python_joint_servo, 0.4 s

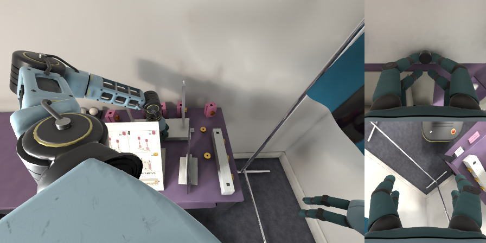R joints 60 55 -59 129 -100 105 158, 368 -182 985, 0 0 -100, 0 100 0, 112, tips 19 -66 131, 19 66 131, -19 66 131, -19 -66 131. L joints 72 89 -111 112 -107 54 -16, 322 416 785, 0 0 -100, 71 -71 0, 19, tips 19 18 131, 19 -18 131, -19 -13 130, -19 13 130. Torso joints 722. Base. Head 44 52. Camera 107 53 1415, 44 43 -79, 69 -72 0
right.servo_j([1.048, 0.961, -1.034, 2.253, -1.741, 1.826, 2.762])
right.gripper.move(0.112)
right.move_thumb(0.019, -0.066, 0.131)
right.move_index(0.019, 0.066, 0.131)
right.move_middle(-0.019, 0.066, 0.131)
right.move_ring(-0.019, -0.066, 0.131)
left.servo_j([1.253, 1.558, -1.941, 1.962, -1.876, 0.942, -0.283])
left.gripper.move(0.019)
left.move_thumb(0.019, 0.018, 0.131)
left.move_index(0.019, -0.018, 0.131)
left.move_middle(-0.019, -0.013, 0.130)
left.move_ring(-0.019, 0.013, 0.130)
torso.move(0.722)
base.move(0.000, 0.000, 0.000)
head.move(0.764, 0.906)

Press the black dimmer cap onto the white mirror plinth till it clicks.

right.servo_j([1.047, 0.963, -1.034, 2.256, -1.741, 1.825, 2.762])
left.servo_j([1.257, 1.566, -1.936, 1.971, -1.876, 0.950, -0.283])
left.gripper.move(0.002)
left.move_thumb(0.019, 0.002, 0.125)
left.move_index(0.019, 0.004, 0.121)
left.move_middle(-0.019, 0.003, 0.122)
left.move_ring(-0.019, -0.005, 0.122)
head.move(0.762, 0.906)
